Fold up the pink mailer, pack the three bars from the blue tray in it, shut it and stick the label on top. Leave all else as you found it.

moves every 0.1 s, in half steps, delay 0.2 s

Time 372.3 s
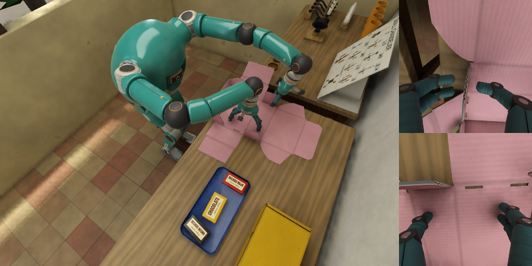C557 R538687382499600500415499552121t500430645i512569647m488568647e471627351 L577681411482598511448500414034t500526629i512475630m488475630e545628466

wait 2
R497502505498522499500i500499500m500501500 L501504498t500494500i500504500m500505500
R494482511498544499500 L500506496501502503500
R494476515499558497500e497478501 L500504496503502504500i500504500m500505500
R493482517501564498500i500501500e499478502 L497502496503500504500t500497500i500504500m500505500
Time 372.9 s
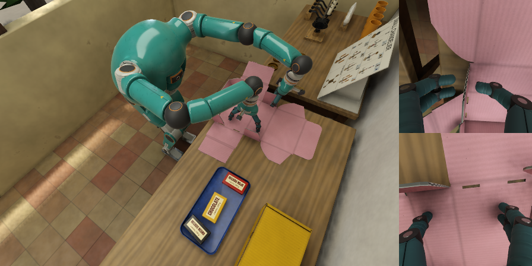C557 R537686383499600500424499565121t500430646i512568647m488569647e471626351 L577682411481598511448500415027t500522629i512478630m488478631e545629465

R493490517500566500500 L496502498i500504500m500505500
R493494517500568500500 L497504496501500503500t500498500i500504500m500505500
R495494518500568500500 L499504497501500503500t500497500i500504501m500505500
R493496517502566501500 L497504496503500504500t500497500i500504501m500505500
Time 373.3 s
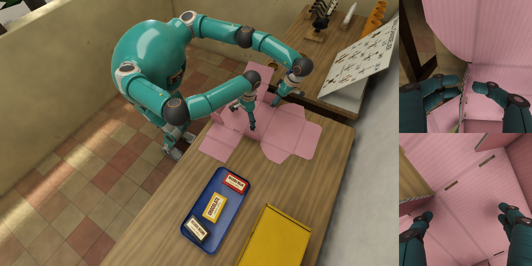C557 R536683387500600500464500593122t500430646i512569647m488569647e471623352 L576683410479597512448500415019t500519629i512482630m488484631e542630461

R493498517502566501500e499492502 Lt500496500i500505500m500505500
R493498517500568500500e503486506 Lt500496500i500505500m500505500
R494496520500568500500e503488506 Lt500496500i500505500m500505500
R494498520500566500500e502488505 Lt500496500i500505500m500505500
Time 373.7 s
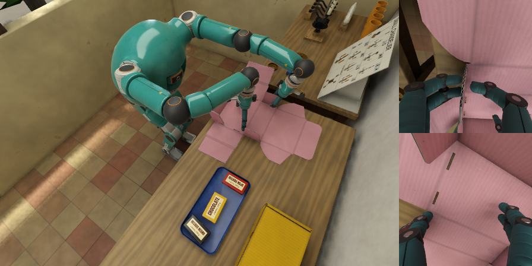C557 R534682390500600500514500599122t500430646i512569647m488569647e471621352 L576683409478597513448500415009t500515630i512488631m488489631e539631457

R493498517500566500500 Lt500496500i500505500m500505500
R494496515500566500500 Lt500496500i500505500
R493496517502568501500 Lt500500499i500500499m500501499
R493500517502568501500 Lt500497497i500502498m500503497
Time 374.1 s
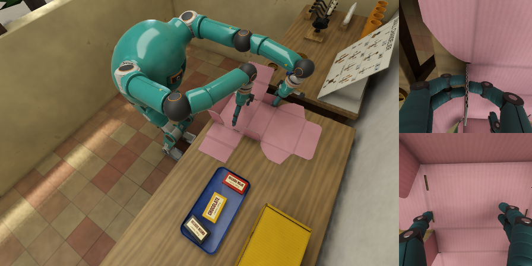C557 R533681394500600500560501580122t500430646i512569647m488569647e472618354 L576683409478597513448500415000t500511630i512493631m488494631e539631457

R494510515500562500500 Lt500494495i500504497m500506496
R495524513500554500500e503498504 Lt500492495i500506497m500507496
R496542507500532500500
R498550504 Li500506497m500507496
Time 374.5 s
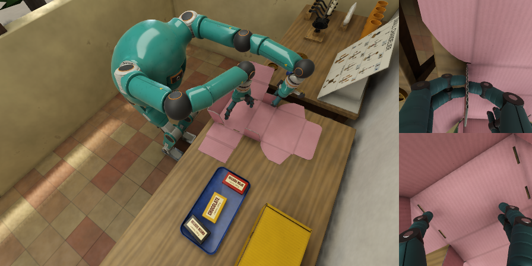C557 R532683398499600500590501544122t500430646i512569647m488569647e472618354 L576683409478597513448500415000t500510629i512494630m488495630e539631457

R499536502 L497494501t500492495
R498528499t500502500 L494490503
Ri500501500 L489484508t500492496m500508496
L484480509
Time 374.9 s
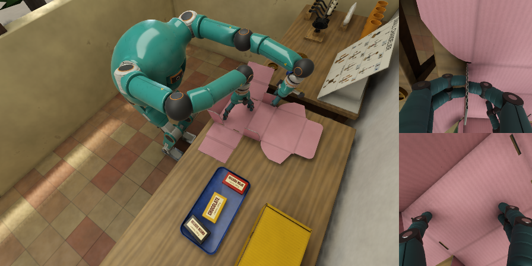C557 R532687398500600500592500540123t500428645i512568647m488569647e473620354 L575682410478597513448500415000t500510629i512494630m488494630e541630460

R496528498499500502500t500503501 L477478513
Rt500504501i500502499m500500499 L472480514498500499500
L471484516493502492500
L468488517489502483500
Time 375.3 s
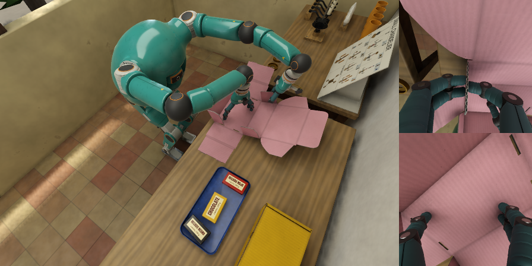C557 R532687398500600500591500540124t500428644i512568647m488569647e472620354 L571677413479597513448500414000t500510629i512494629m488495631e547627471

R498526499t500505502i500502500 L468494517485500474500
L471498516479500466500
Rt500506502 L471502516475502462500i500505499m500508494
Rt500506503m500499501 L470506518471502457500e512482584
